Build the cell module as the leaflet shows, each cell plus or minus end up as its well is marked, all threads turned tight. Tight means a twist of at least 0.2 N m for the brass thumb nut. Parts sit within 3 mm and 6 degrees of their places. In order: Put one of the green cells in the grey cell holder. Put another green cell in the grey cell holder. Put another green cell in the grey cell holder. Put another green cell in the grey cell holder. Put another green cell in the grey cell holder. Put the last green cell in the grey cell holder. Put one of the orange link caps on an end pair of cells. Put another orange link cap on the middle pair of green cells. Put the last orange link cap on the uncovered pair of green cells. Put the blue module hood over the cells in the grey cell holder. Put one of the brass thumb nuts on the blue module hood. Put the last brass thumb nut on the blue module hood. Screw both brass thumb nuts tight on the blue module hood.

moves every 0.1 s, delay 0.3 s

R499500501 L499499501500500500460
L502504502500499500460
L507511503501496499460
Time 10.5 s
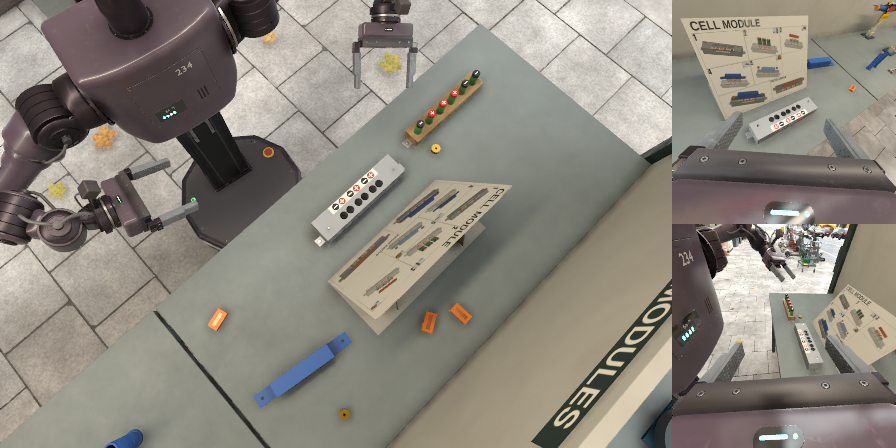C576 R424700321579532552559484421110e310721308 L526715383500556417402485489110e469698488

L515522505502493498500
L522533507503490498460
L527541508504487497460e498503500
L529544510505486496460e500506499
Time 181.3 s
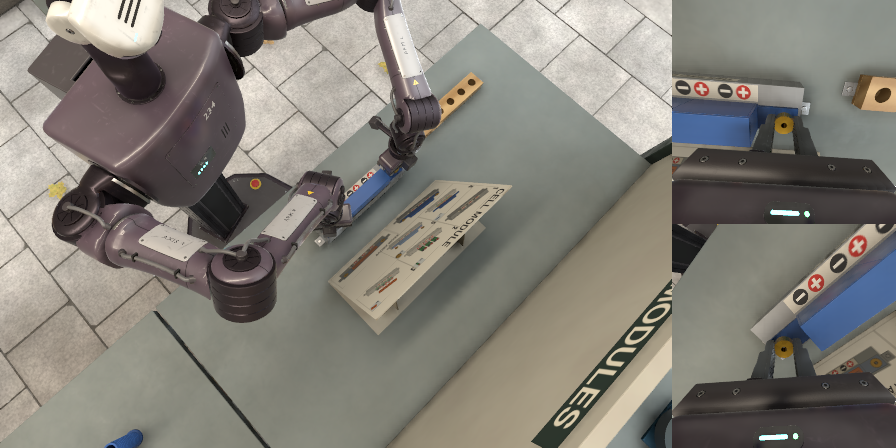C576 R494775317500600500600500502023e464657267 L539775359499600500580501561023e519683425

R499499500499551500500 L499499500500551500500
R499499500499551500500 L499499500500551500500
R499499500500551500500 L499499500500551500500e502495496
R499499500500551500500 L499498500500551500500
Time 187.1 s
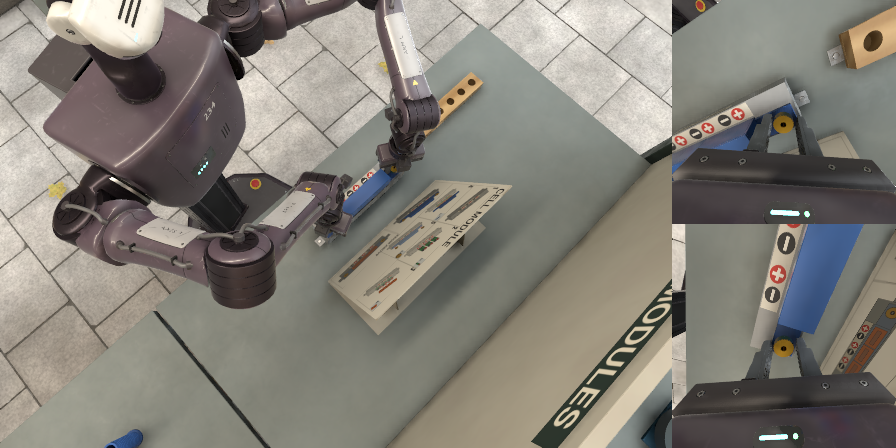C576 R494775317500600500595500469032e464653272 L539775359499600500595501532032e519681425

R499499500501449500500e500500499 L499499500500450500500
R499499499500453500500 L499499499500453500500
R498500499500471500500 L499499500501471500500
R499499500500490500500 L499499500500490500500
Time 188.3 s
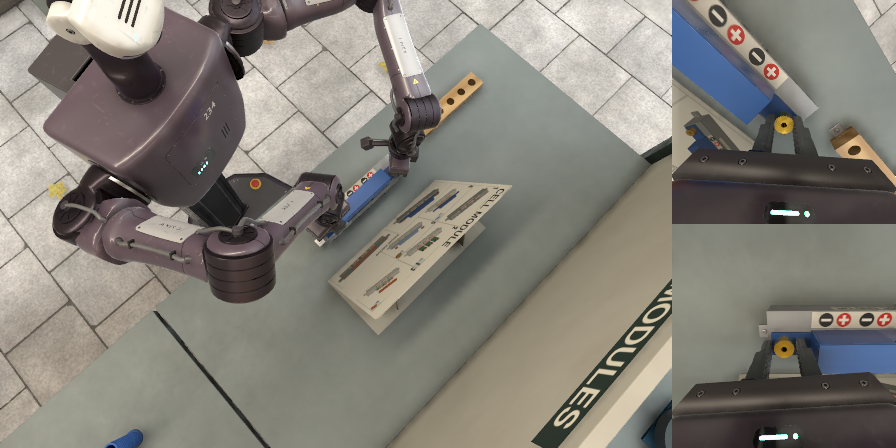C576 R494775317499600500567500574029e464651273 L539775359499600500510500600023e518684426

R499500499500522500500 L499499500500522499500
R499500499499541499500 L499499500500541500500
R499499499500550499500 L499499500500549500500
R499499499500551500500 L499499500500551499500
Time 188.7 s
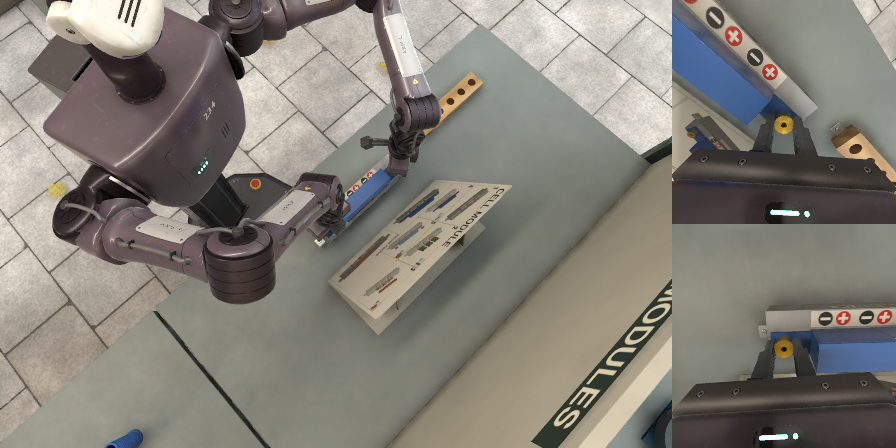C576 R494775317499600500572500569023e464651273 L539775359500600500517501599023e518684426

R499499499500551500500 L499499500500551500500e502494497
R499499499500551500500 L499499500500551500500
R499499499500551500500 L499499500500551500500
R499499499500551500500 L499499500500551500500
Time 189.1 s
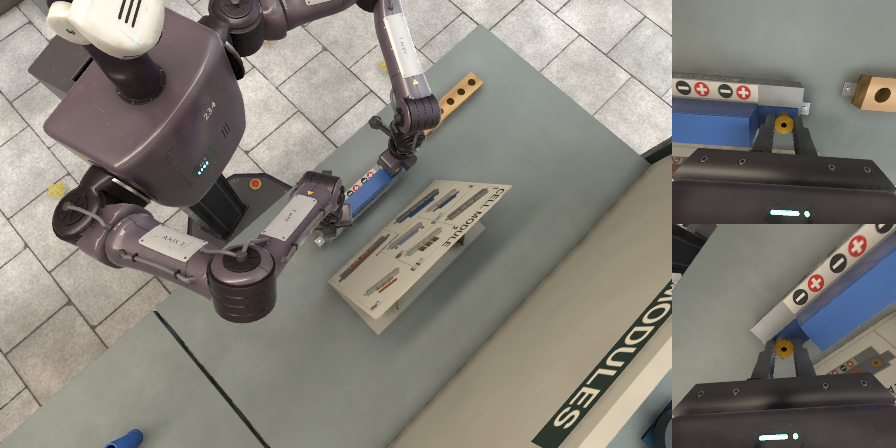C576 R494775317500600500600500502023e464658267 L539775359499600500580501561023e518684425

R498499499500551500500 L499499500500551500500e502493497
R498499499500551500500 L499499500500551500500
R498499499500551500500 L499499500500551500500
R498499500500551500500 L499499500500551500500
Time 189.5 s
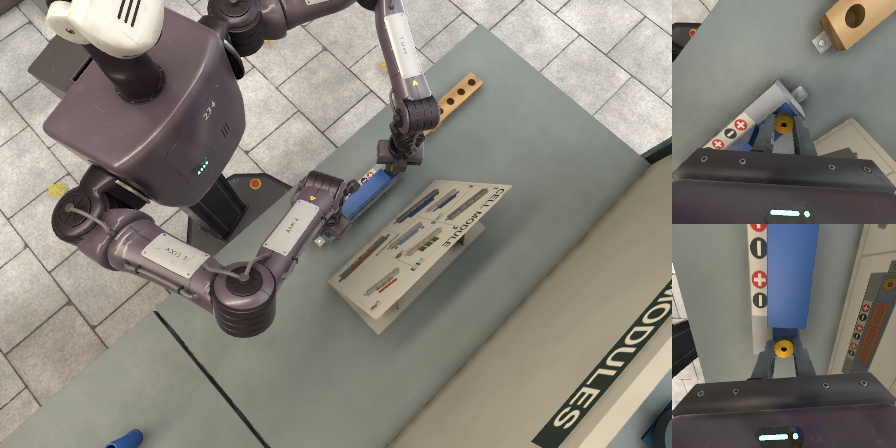C576 R494775317500600500572500430023e463665262 L539775359499600500599501487023e519681425

R498499500500551500500 L499499500500551500500e502493496
R498499500500551500500 L499499500500551500500
R498499500500550500500e500511499 L499499500500551501500
R498499500500551500500e500505500 L499499500500551501500
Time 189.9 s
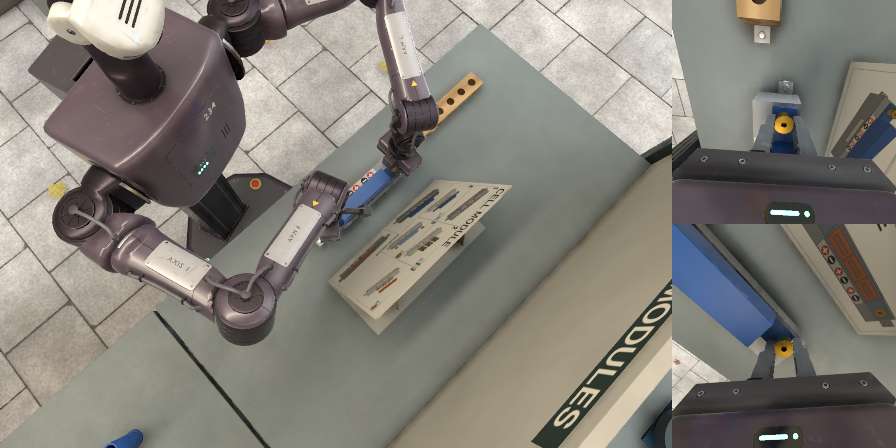C576 R494775317500600500501500400023e462673259 L539775359500600500561500420023e519679424

R498499500500551501500e501503502 L499499500500551500500
R498499500500551501500e501504502 L499499500500551500500
R498499500500551500500e502499502 L499499500500551500500
R498499500500550500500e500499500 L499499500500551500500e501497498
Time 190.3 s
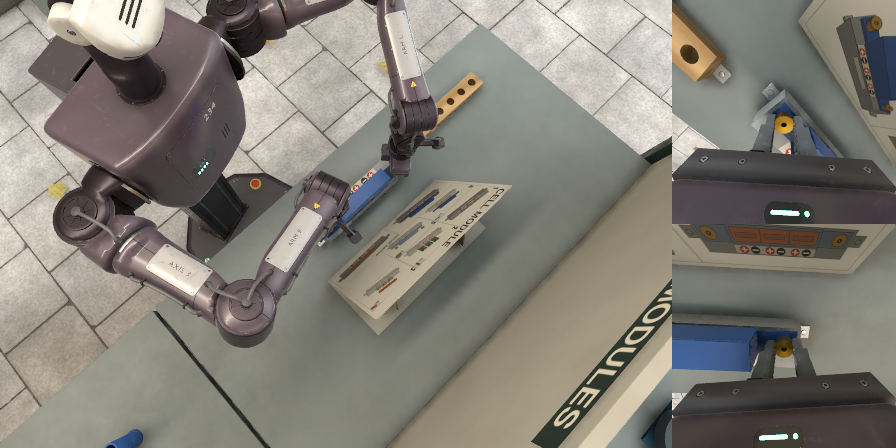C576 R494775317500600500430500429023e461678257 L539775359500600501487500401023e520676423

R498499500500551500500e500499500 L499499500500551500500
R498499500500551500500 L499499500500551500500e502491494
R498499500500551500500e500500500 L499499500500551500500
R498499500500551500500e500500500 L499499500500551500500
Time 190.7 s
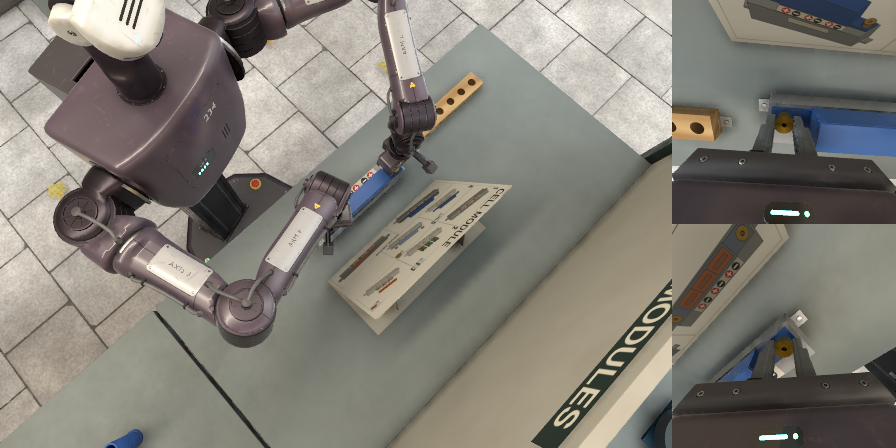C576 R494775317500600500400500499023e461678257 L539775359500600501420500440023e520674422

R499499500500551500500e502498502 L499499500500551501500
R499499500500551500500 L499499500500551501500
R499499500500551500500e498508498 L499499500500551500500e502490492
R499499500500547500500 L499499500500547500500
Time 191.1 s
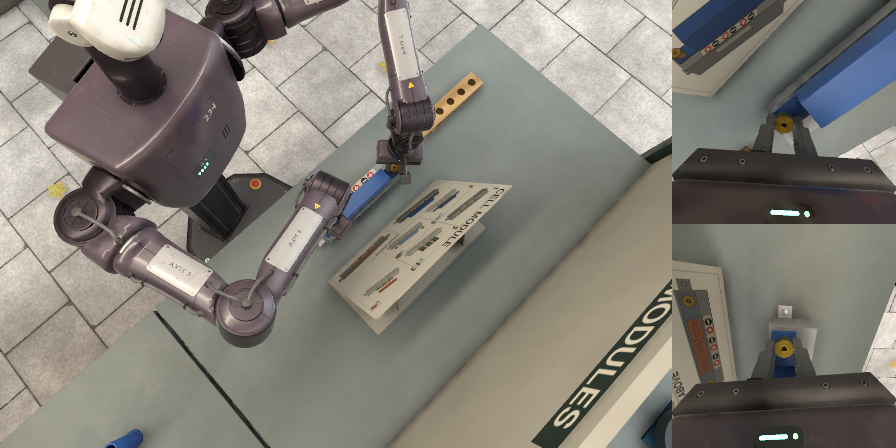C576 R494775317500600500428500570023e461678257 L539775359500600500401500513023e520671421

R499499500500529500500 L499499500500529500500
R499499500500510500500 L499499500500510500500
hold
hold
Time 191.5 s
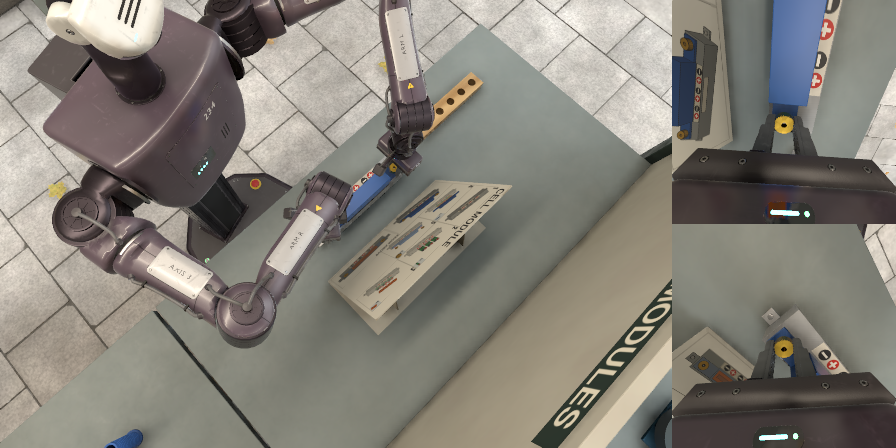C576 R494775317500600500492500600023e461681257 L539775359500600500434500575023e521667420

R499499500500500500510 L499499500500500500510
R499499500500500500509 L499499500500500500509
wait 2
R498499499500496500500e501495501 L499499500500496500500
R498499499500478500500e505481506 L498498500500478500500
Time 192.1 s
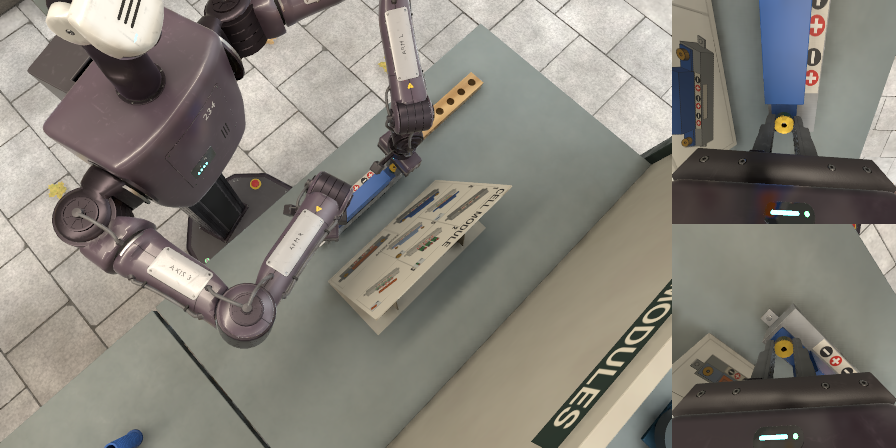C576 R494775317500600500495500600023e461682257 L539775359500600500437500578024e521667420

R498499499500459500500 L498499499500459500500
R498499500500451500500e504482507 L498499500500451500500
R498500500500450500500 L498499500500450500500
R499499499500449500500 L499499499500449500500
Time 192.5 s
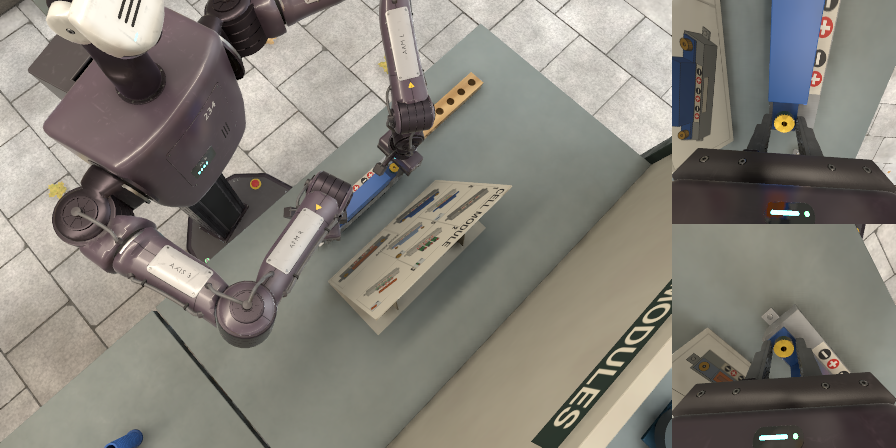C576 R494775317500600500480500598032e462678258 L539775359500600500426500567032e521667420

R499499500501449500500 L499499499500449500500
R499499500500449500500 L499499500501449500500
R498500499500449500500 L499499500501449500500e501504498
R499499500500449500500 L498499500500449499500
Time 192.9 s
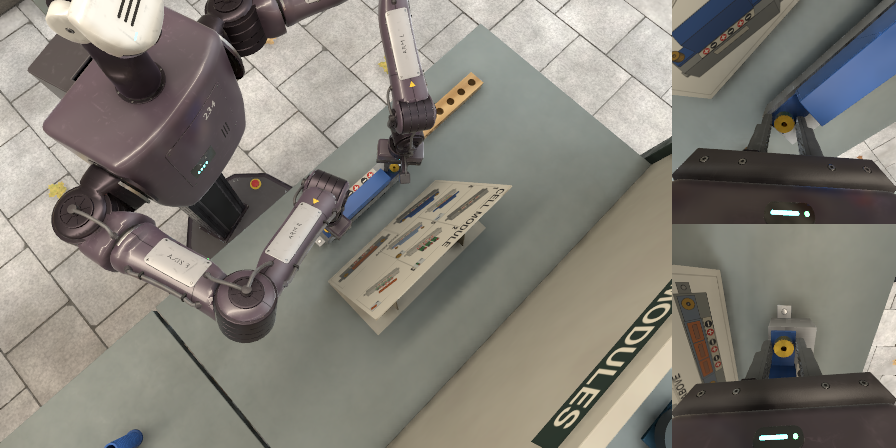C576 R494775317500600499418500557032e463671260 L539775359500600500400500497032e521671422

R499499500500450500500 L498499499500450499500
R499499500500449500500 L499499500500449500500
R498499499500449500500e501483510 L499499500500449500500
R499499499501450500500 L498499500500449500500
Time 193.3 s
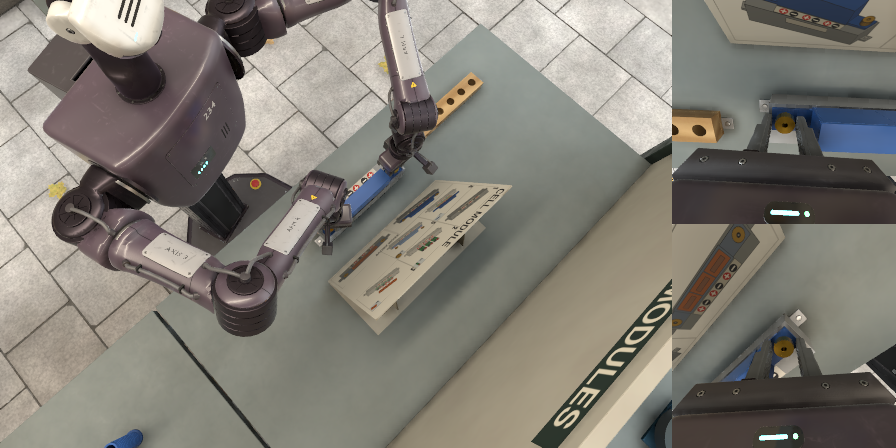C576 R494775317500600499402499482032e464665263 L539775359500600500432500427032e520674422

R499499500501449500500 L498499500500449500500e500503500
R499499500500449500500 L499499500501449500500
R498500500500449500500 L499499499501449500500
R498500499500449500500e500497504 L498500499500449499500
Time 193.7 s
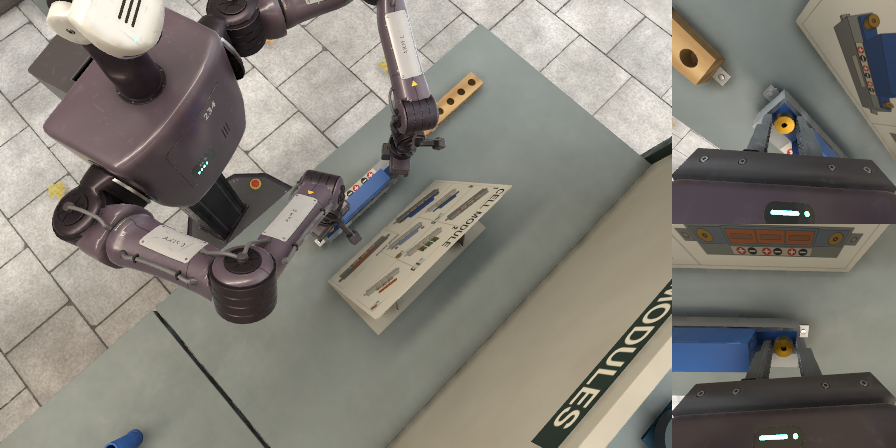C576 R494775317500600500443499418032e464658268 L539775359499600500503500400032e520677424

R499499499500449500500e499499499 L499499500500449499500
R499499500501450500500e500500500 L498499500500450500500
R499499500501449500500e500500499 L499499499500449500500
R498500499500449500500e501502501 L499499499500449500500
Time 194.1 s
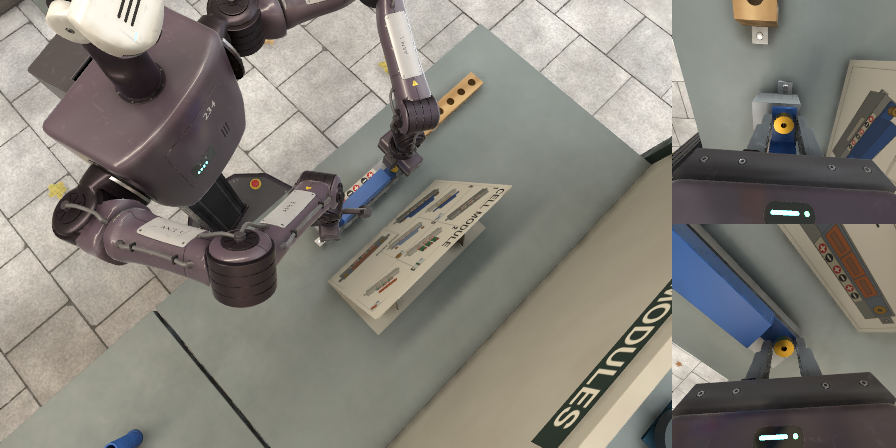C576 R494775317500600499518499402032e464653272 L539775359500600500573500432032e519679424

R498500499500450500500e500501499 L498499500500450500500
R499499500500450500500e500502498 L499499500500450500500
R499499500500449500500e501502501 L498499500500449500500
R499500500500449500500e501501501 L499499500500449500500
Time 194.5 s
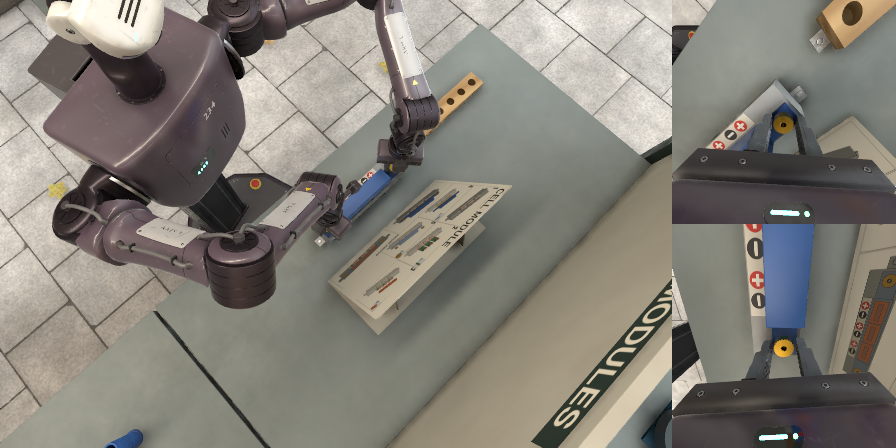C576 R494775317500600500582500443032e464653272 L539775359500600500600500503032e519682425

R499499500501449500500e500501499 L499499500500449500500
R498499500501449500500e500499502 L499499500500449500500
R498499499500453500500 L498499499500453500500
R499499500500471500500 L498499500500471500500
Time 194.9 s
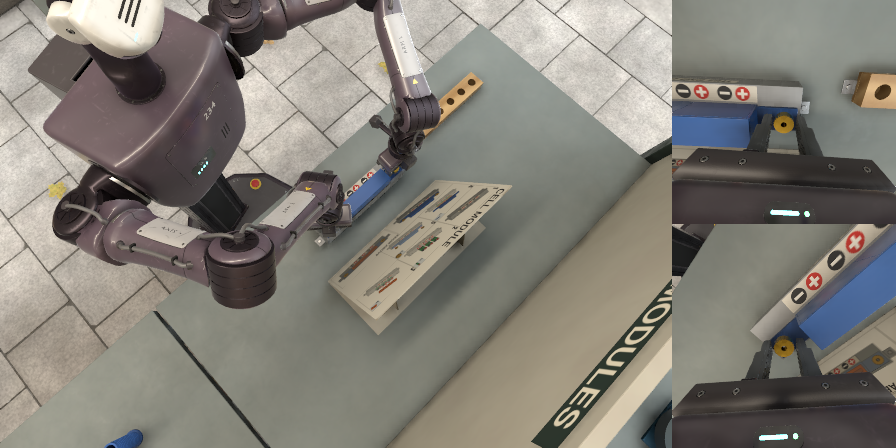C576 R494775317500600500598500518032e464653272 L539775359500600499569501573032e518684426

R499499500500490500500 L499499500500490500500
hold
R499500499500501500468 L499499499500501500468
hold
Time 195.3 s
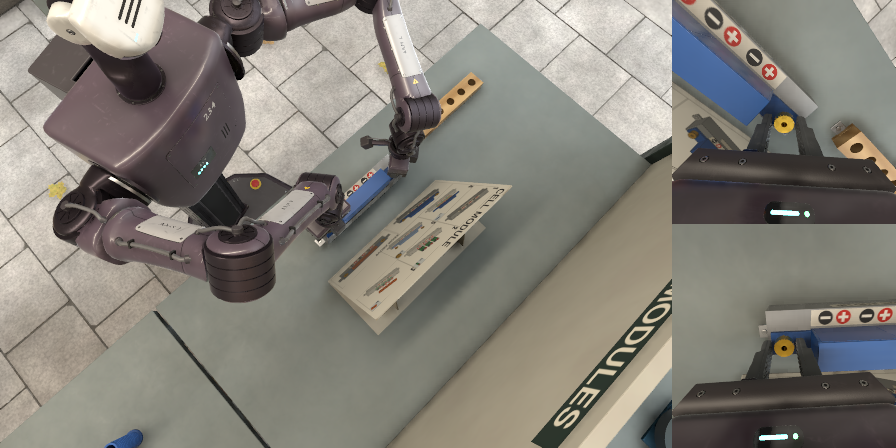C576 R494775317500600500568500573032e464650274 L539775359500600499511501599032e518685426

hold
L498499500
R498499500
hold
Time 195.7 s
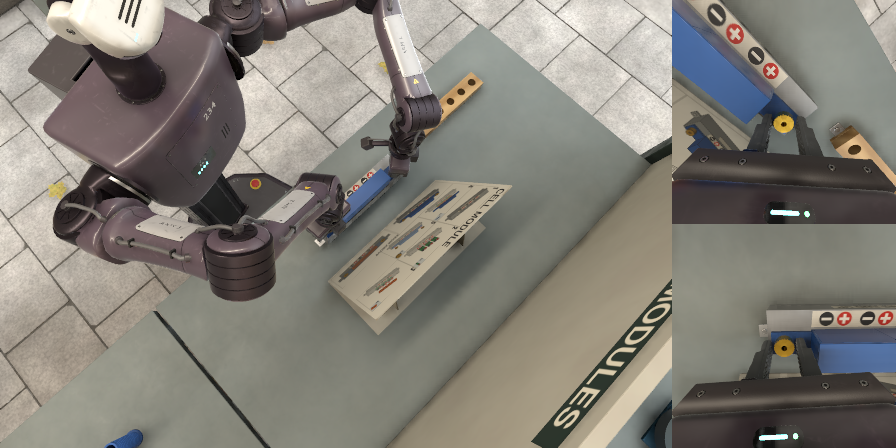C576 R494775316499600500567500574032e464650274 L539775359500600500510500599032e518685426

R498499500500503500500 L498499500501503500500
R498499500500521500500 L498499500500521500500e502495497
R498499500500541500500 L498499500500541500500
R498499500500550500500 L498499500500550500500
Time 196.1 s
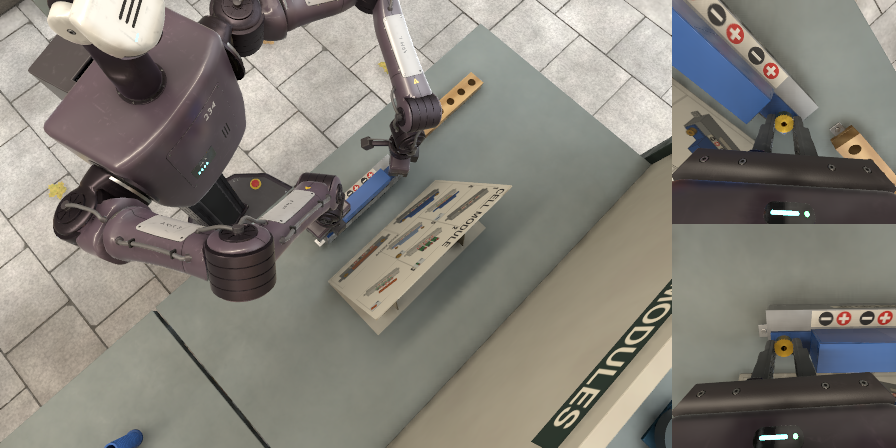C576 R494775317500600500568500574023e464650274 L539775359500600499510501599023e518685426

R498499500500551500500 L498499500500551500500
R498499500500551500500 L498499501500551500500
R499499500500551500500 L498499501500551500500e502494497
R499499500499550500500 L499499501500551500500
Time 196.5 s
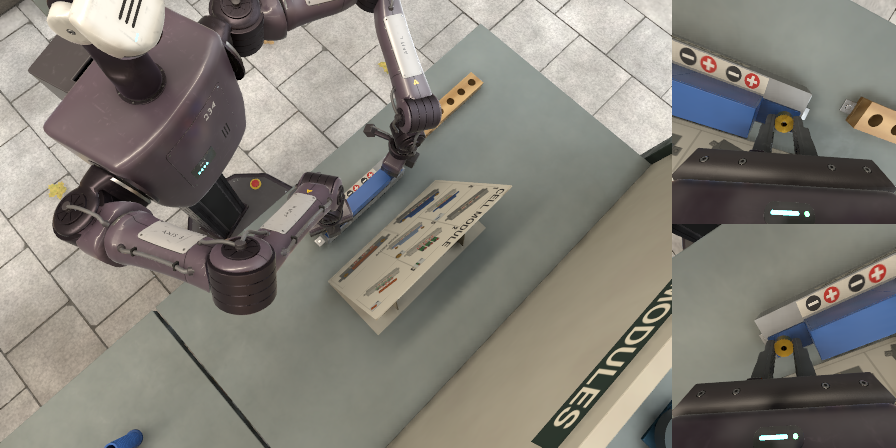C576 R494775317500600500595500530023e464655269 L539775358500600500559501581023e518684425

R499499500499551500500 L499499501500551500500
R499499500500551500500 L499499501500550500500
R499499500500551500500 L499499501500551500500e502492497
R499499500500551500500 L499499501500551500500
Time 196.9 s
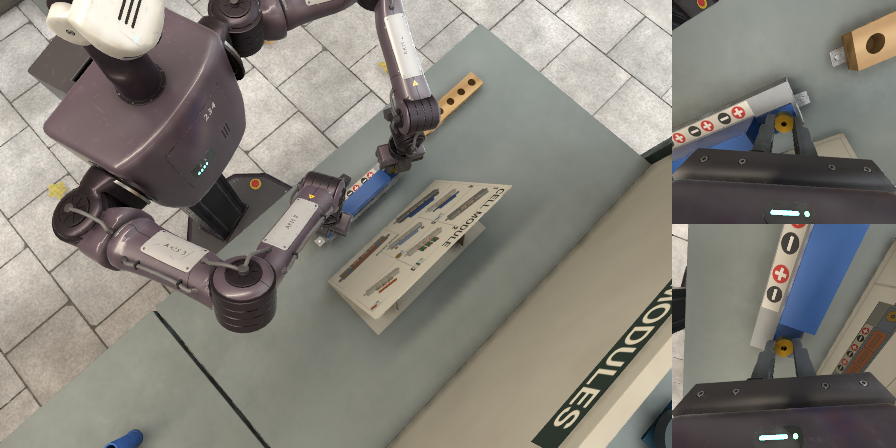C576 R494775317500600500589500454023e464663264 L539775358499600500599501515023e519682425

R499499500500551500500e499512497 L500499501500551500500
R499499500500551500500 L500499501500551500500
R499499500499551500500 L500499501500551500500
R499499499499551500500 L500499501500551500500
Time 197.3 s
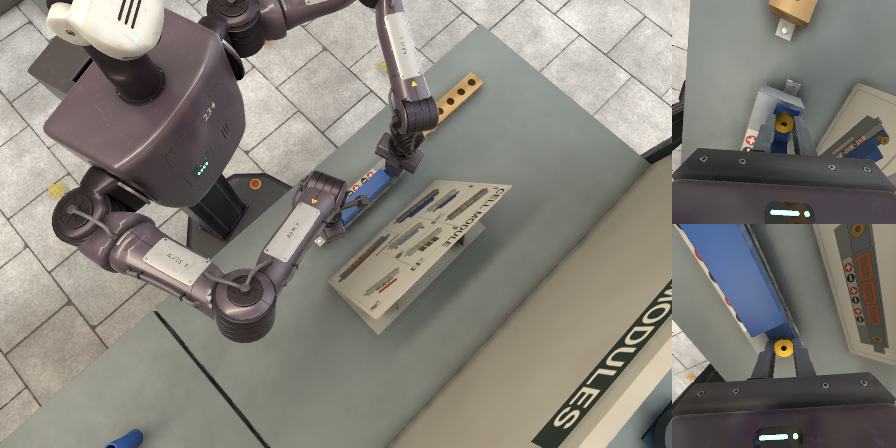C576 R494775317500600500530500405023e463671260 L538775358500600500581500441023e519679424

R499499499500551500500 L500499501500551500500
R499499499500550500500e500503500 L500499500500550500500e503493496
R499499499500551500500 L500499500500551500500
R499499499499551500500e502497503 L500499500500551500500
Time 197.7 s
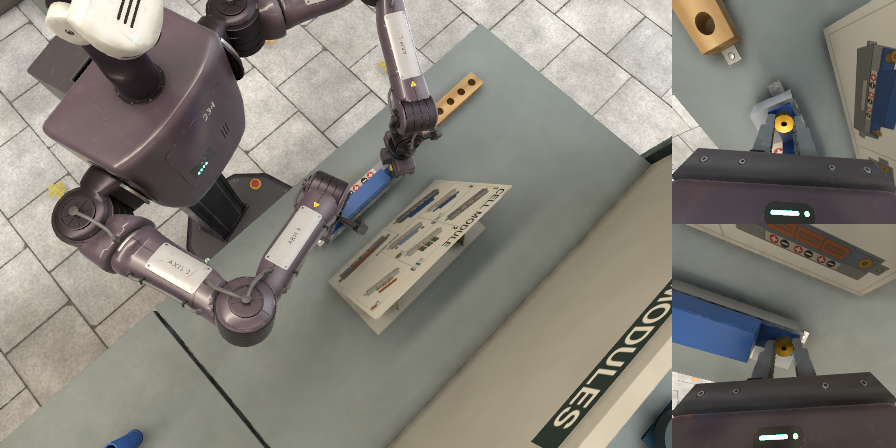C576 R494775317500600500454500411023e462677258 L538775359500600500515500401023e520677424

R499498499499551500500e502498503 L500499500500551500500
R499498499500551500500e502496502 L500499500500551500500
R499498499500551500500 L500499500500551500500
R498498499500550500500e501500501 L500499499500551500500e502492494
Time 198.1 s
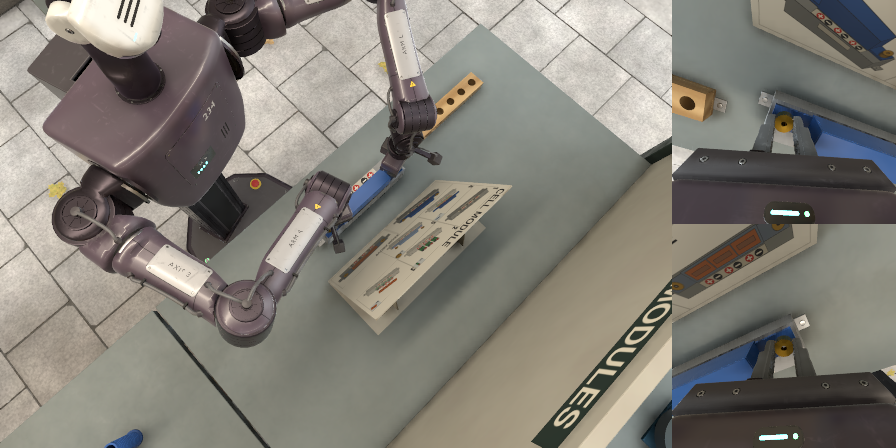C576 R494775317500600500408500461023e462678257 L538775359500600500449500414023e520675423

R498498499500551500500e501498501 L500499499500551500500
R498498499500551500500e502497502 L500499499500551500500
R498498499500550500500e500499500 L499498499500550500500
R498498499500550500500 L499498499500550500500
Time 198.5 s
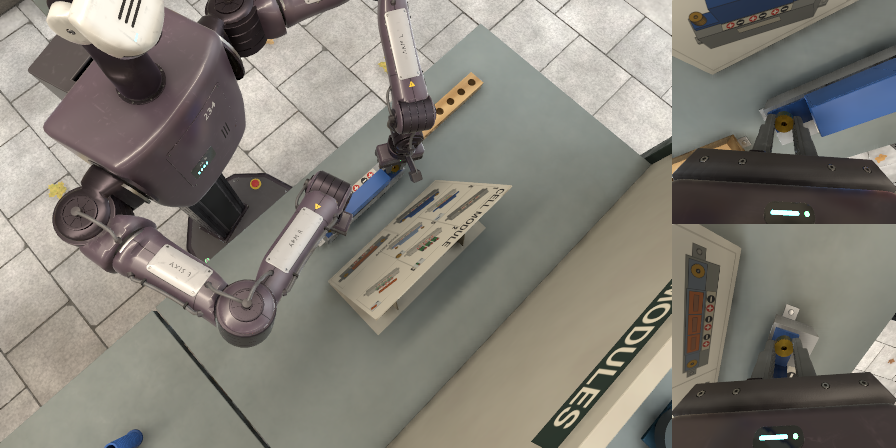C576 R494775317500600500411500546023e461678257 L539775359500600500401500484023e520672422

R498498499500547500500e499509499 L499498499500548500500
R498498499500529500500 L499498499500530500500
R498498500500510500500
hold
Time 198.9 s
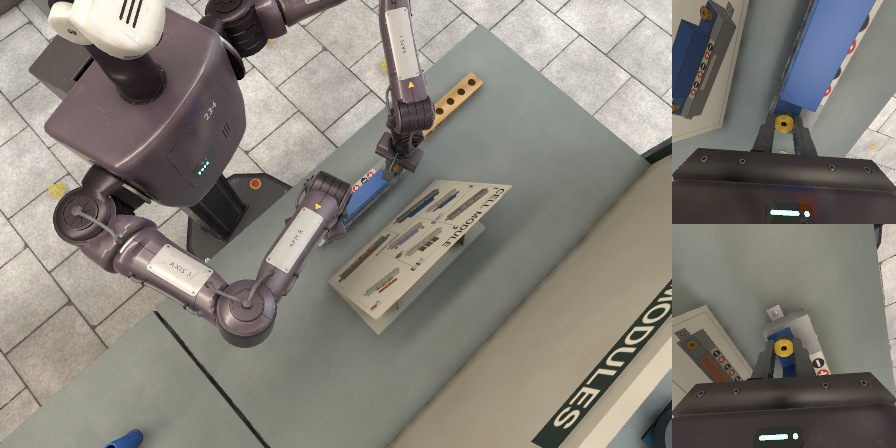C576 R494775317500600500470500595023e461679257 L539775359500600500419500558023e521669421

hold
R498498500500500500510 L498498499500500500510
R498498500500500500509 L498498499500500500509
hold
hold
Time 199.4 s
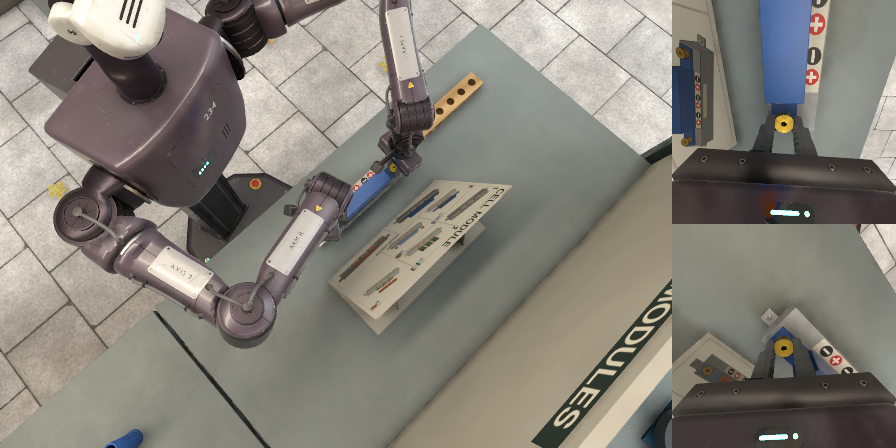C576 R495775317500600500495500600023e461681257 L539775359500600500437500578023e521668420

R498500499 L499499500
hold
R499500500500488500500 L499500501500488500500
R499499500500467500500 L498499500500467500500
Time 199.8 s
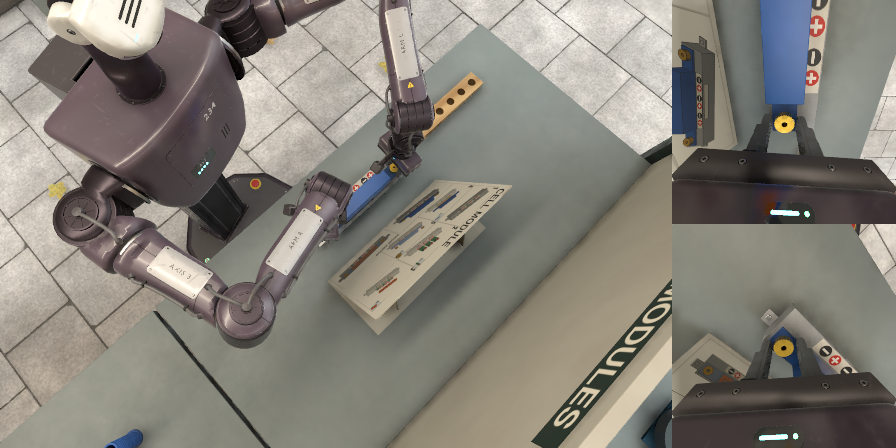C576 R494775317500600500495500600032e461680257 L539775358500600500437501578032e521668420

R499499500500454500500 L498499500500454500500e501505498
R498499500500450500500 L498499500500450500500
R498499499500449500500e503484505 L498499500501449500500
R498499499500449500500 L499499500500449500500
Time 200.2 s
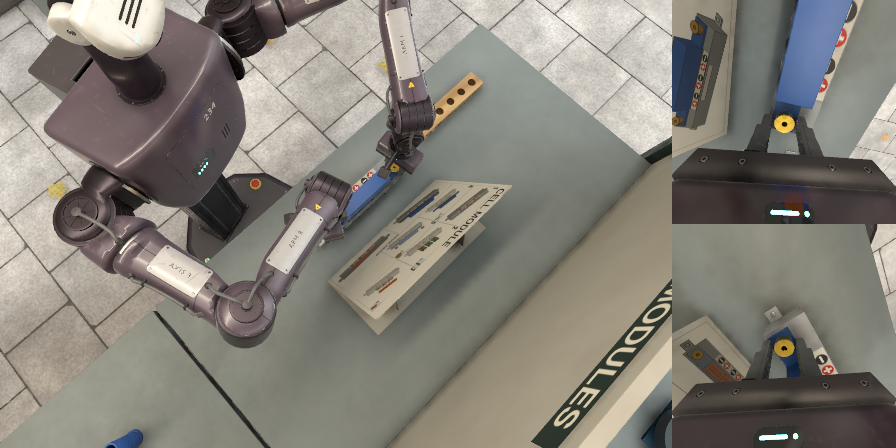C576 R494775317500600500463500593032e461679257 L539775359500600500415500553032e521669421

R499499500500449500500 L499499500500449500500e500506501
R499499500500449500500 L499499500500449500500
R498499500500449500500e503482508 L499499499500449500500
R499499499500449500500 L498499500501449500500
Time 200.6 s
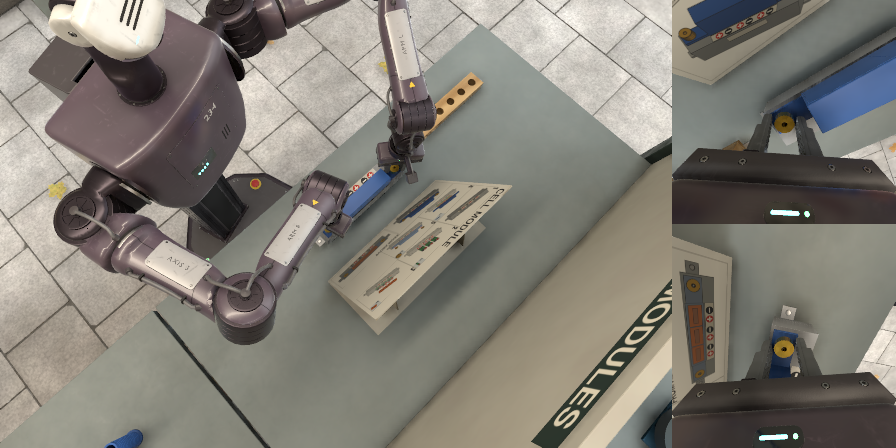C576 R494775317500600500408500540032e462673259 L539775359500600500403500478032e520672422

R499500500500449500500 L498499500501449499500
R499500499500450500500 L499499499500449499500
R499499500500450500500e502483512 L499499499500450500500
R498499500501449500500 L498499500500449500500
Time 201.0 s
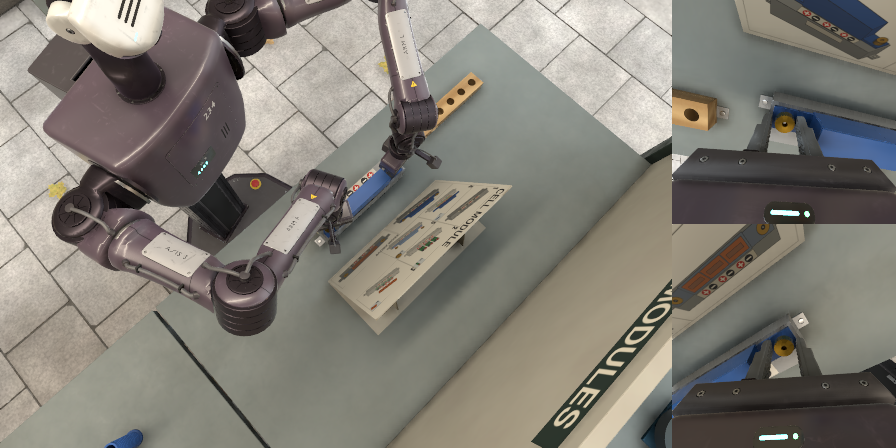C576 R494775317500600499407499463032e464665263 L539775359499600501447500415032e520674422

R498499499500449500500 L498499500500449500500
R499499499500449500500e501484514 L498499500500449500500e500503499
R499499500500449500500 L499499500500449500500
R499499500501450500500e500494505 L499499499500450500500
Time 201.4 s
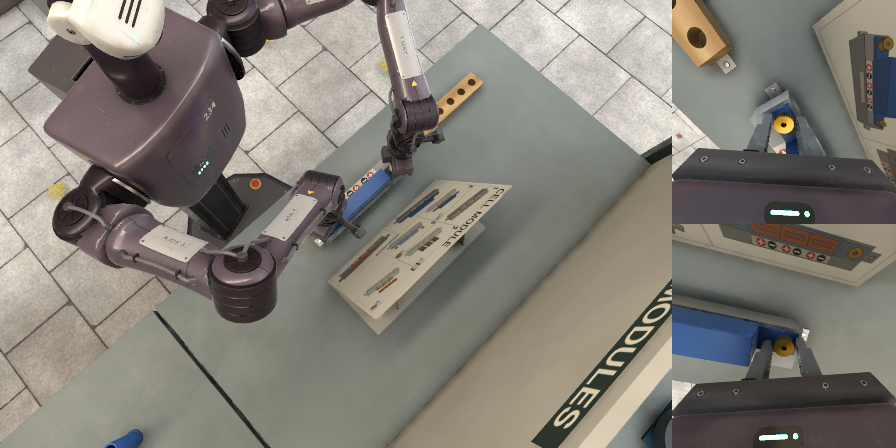C576 R494775317500600500460500408032e464658267 L539775359499600500523500403032e520677424

R498500500501450500500e500503497 L499499500501449500500
R499500499500449500500e501501501 L499499499501449500500
R498499499500461500500e501500502 L498499499500461500500
R499499500500482500500 L498499500500482499500
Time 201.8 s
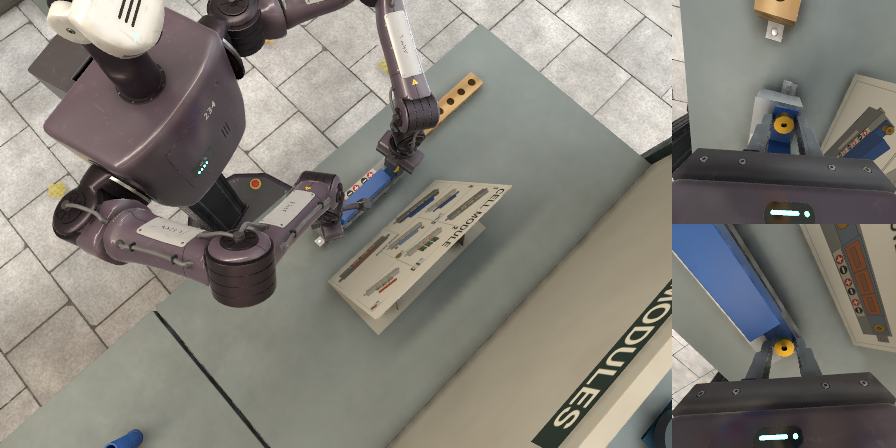C576 R494775317500600500537500407032e464653272 L539775359499600500585500447032e519679425

hold
hold
R498499499500500500468 L499499500500501500468
hold
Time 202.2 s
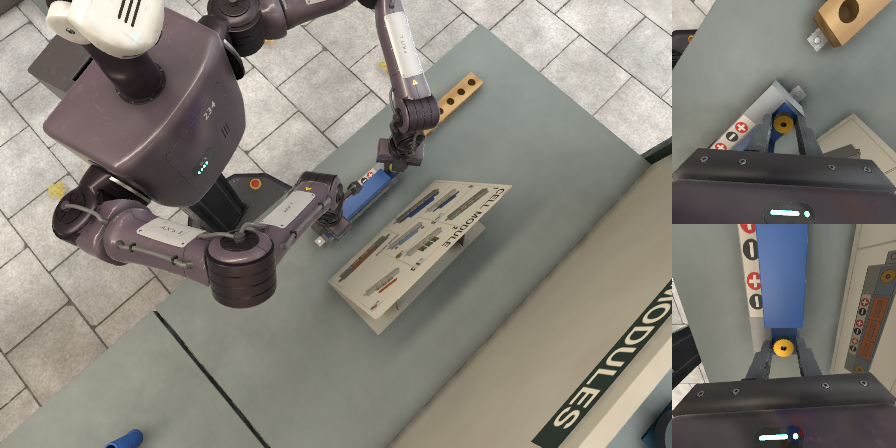C576 R494775317500600500574500433032e464652272 L539775359500600500600500490032e519681425

R499499500 L499499499500500500500
hold
hold
hold
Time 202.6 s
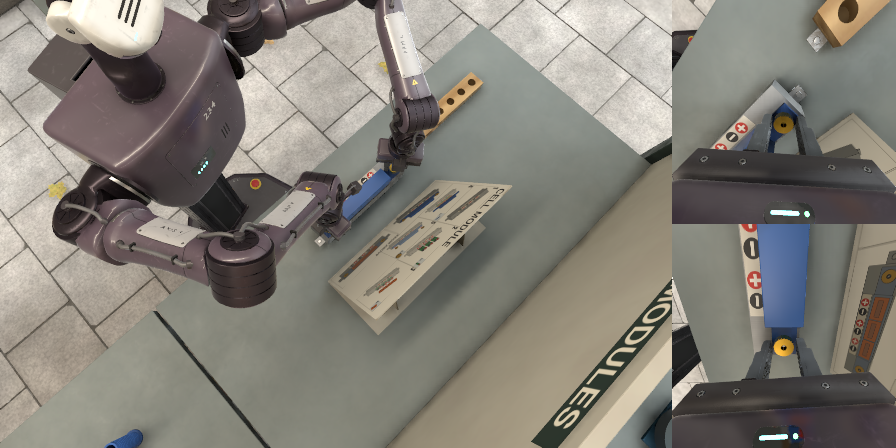C576 R494775317500600500574500433028e464652272 L539775359500600500599500490027e519681425

R499500500500512499500 L499499500500511500500
R499500500500533499500 L499499500500531500500
R499499500500547499500 L499499500500545500500
R499499500500551499500 L499499500500549500500
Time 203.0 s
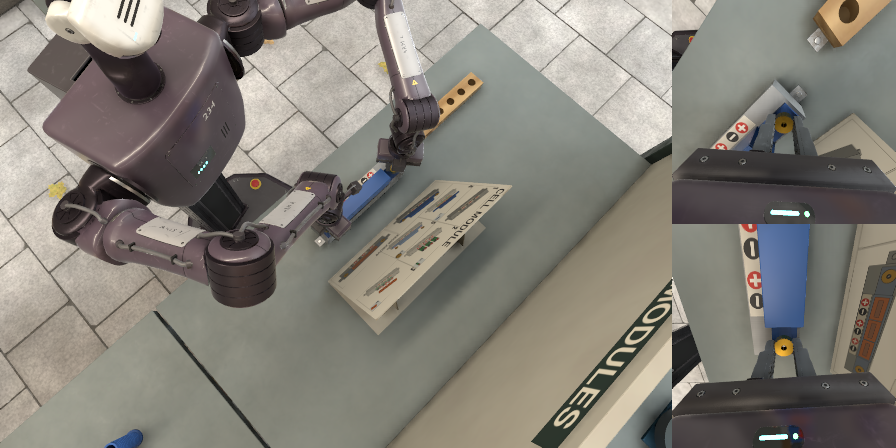C576 R494775317500600500572500431023e464652272 L539775359500600500599500487023e519681425

R499499500500551499500 L499499500500549500500e502495496
R499499500500552499500 L499499500500549500500
R499499499500551500500e499514493 L499499500500549500500
R499499499500551500500 L499499500500549500500e502493496
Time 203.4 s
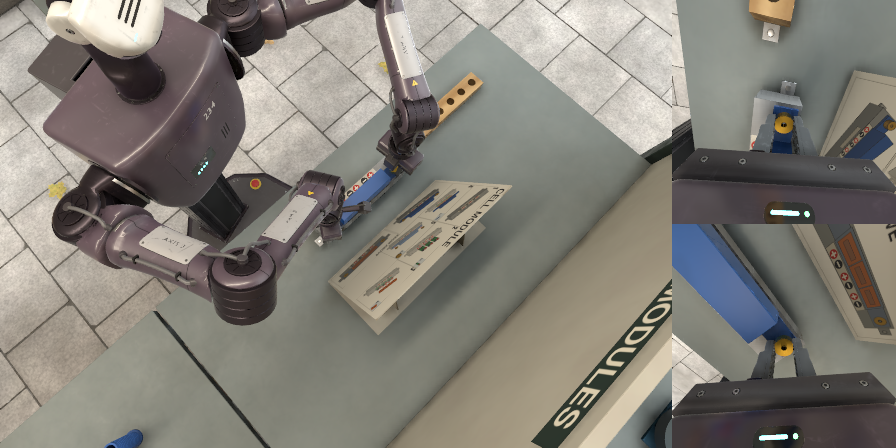C576 R494775317500600500511500401023e464659267 L539775359500600500570500428023e519680424

R499499499499552500500 L499499500500549500500
R499499499499551500500 L499499500500549500500
R499499499499551500500 L499499500500549500500
R499499499499552500500 L499499500500550500500
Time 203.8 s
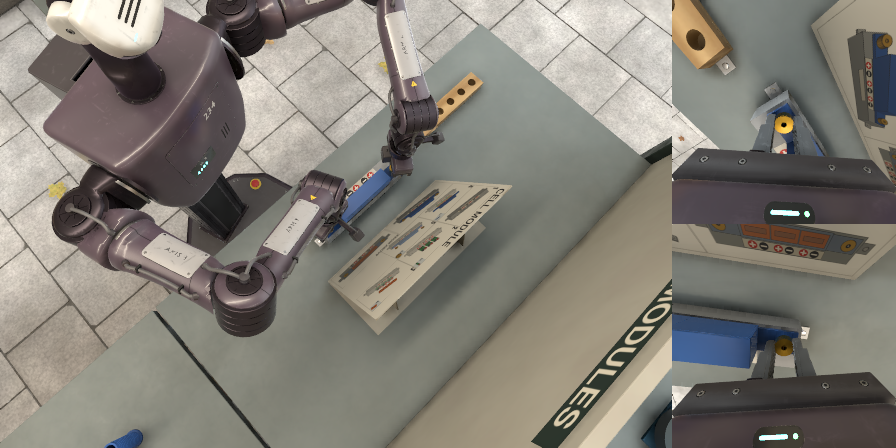C576 R494775317500600500445500417023e463666262 L539775359500600500511500401023e520677423

R499499499499551500500e498513496 L499499501500550500500e502492496
R499499499500551500500 L499499501500549500500
R498499499500552500500 L499499501500549500500
R498499499500551500500e501505500 L499499501500549500500
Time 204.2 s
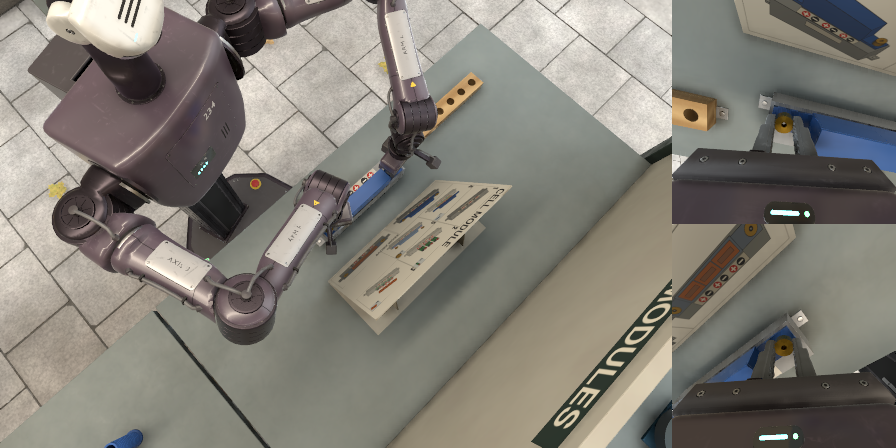C576 R494775317500600500400500491023e462674259 L539775359500600500432500427023e520675423

R498499499500551500500e501499501 L499499501500549500500e501493496
R498499499500551500500e501498501 L499499501500549500500
R498499499500540500500e502497502 L499499501501539500500
R498499499500519500500 L500499501501519500500
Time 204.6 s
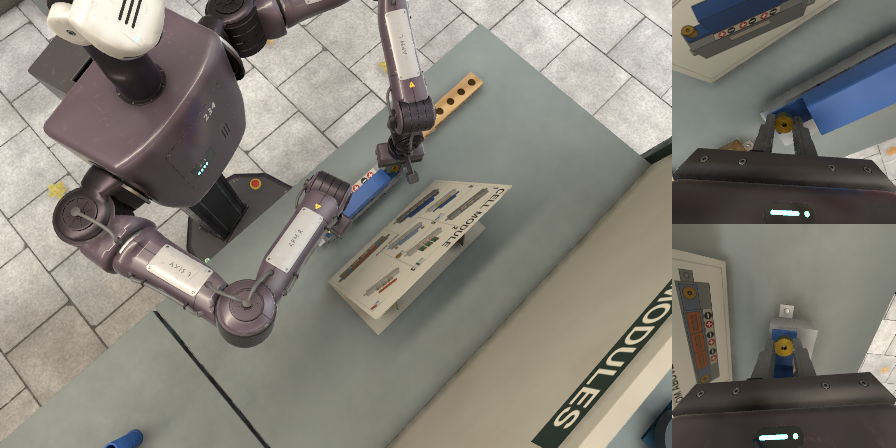C576 R494775317500600500423500564023e461678257 L539775359500600500400500493023e520672422

R498499499500506500500
hold
hold
R498499500500510501500 L499499500500510500500
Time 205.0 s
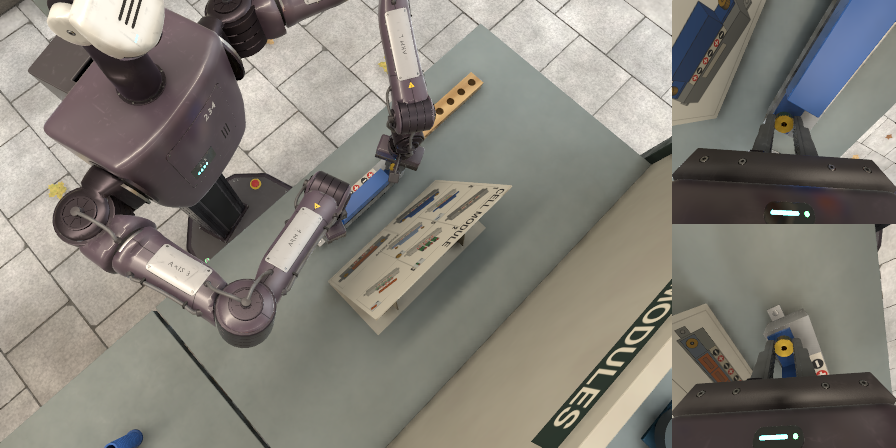C576 R494775317500600500458500591023e461677257 L539775359500600500406500535023e521670421

R498499500500516501510 L499499500500516500510
R499499500500512500508 L499499500500512500508
hold
hold
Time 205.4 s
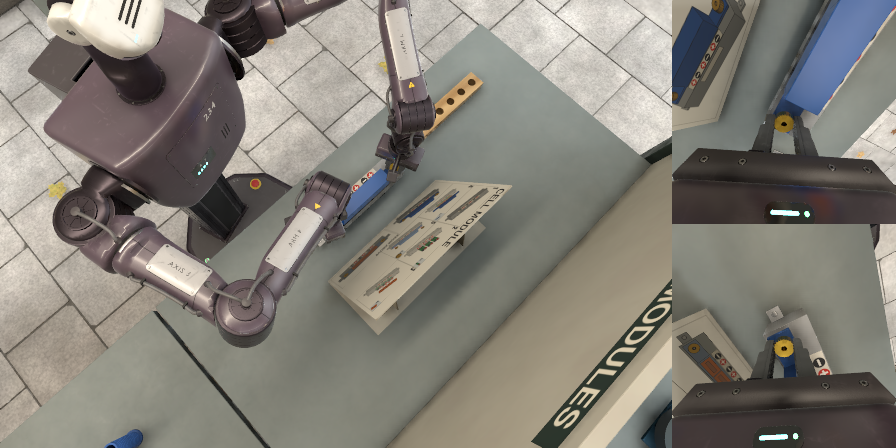C576 R494775317499600500466500594024e461678257 L539775359500600500410500543024e521670421

hold
hold
R498498500 L498498499
R498492500 L498492499
